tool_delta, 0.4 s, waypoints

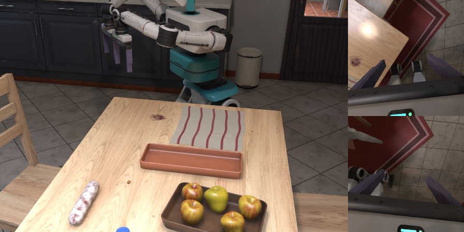R -357 745 2144, 0 100 0, -53 0 85, 128. L -249 696 1832, 0 100 0, -53 0 85, 128. Base. Camera 867, 0 47 88, 100 -1 0

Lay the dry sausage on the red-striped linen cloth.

R501499500 L500500500500500500500 B575507605
